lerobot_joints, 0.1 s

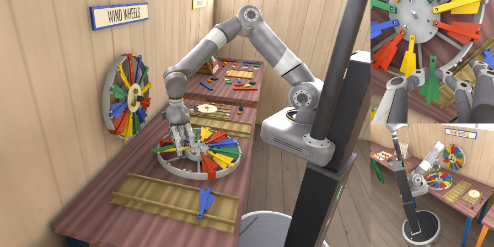R joints -5 45 54 104 -55 63 -102, 412 391 928, -10 3 -99, -93 34 10, 7, tips 0 -17 175, 30 95 176, 0 13 177, -30 95 176. Torso joints 769. Base. Camera -291 1059 1520, 63 -63 -46, -70 -71 2
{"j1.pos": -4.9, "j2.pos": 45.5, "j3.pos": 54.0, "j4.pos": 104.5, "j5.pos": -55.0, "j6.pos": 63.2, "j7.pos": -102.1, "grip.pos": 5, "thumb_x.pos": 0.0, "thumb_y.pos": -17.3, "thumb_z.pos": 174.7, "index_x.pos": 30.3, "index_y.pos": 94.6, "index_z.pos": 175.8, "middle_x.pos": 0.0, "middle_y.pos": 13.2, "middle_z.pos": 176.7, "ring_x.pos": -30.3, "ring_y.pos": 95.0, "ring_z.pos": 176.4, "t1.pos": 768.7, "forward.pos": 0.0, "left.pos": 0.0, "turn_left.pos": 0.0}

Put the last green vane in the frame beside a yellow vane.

{"j1.pos": 0.6, "j2.pos": 47.5, "j3.pos": 56.9, "j4.pos": 107.7, "j5.pos": -58.1, "j6.pos": 64.0, "j7.pos": -117.3, "grip.pos": 0, "thumb_x.pos": 0.0, "thumb_y.pos": 3.1, "thumb_z.pos": 165.4, "index_x.pos": 30.3, "index_y.pos": 94.7, "index_z.pos": 175.7, "middle_x.pos": 0.0, "middle_y.pos": -16.3, "middle_z.pos": 160.3, "ring_x.pos": -30.3, "ring_y.pos": 94.6, "ring_z.pos": 176.5, "t1.pos": 769.0, "forward.pos": -0.1, "left.pos": 0.0, "turn_left.pos": 0.0}
